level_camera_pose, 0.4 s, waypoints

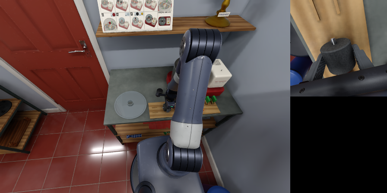R 165 733 411, 0 100 0, -8 0 100, 57. Base. Camera 773, 0 82 57, 100 0 0
R541683353500600500492500600057 B500500500

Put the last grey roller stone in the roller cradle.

R553647362500600500492500600046
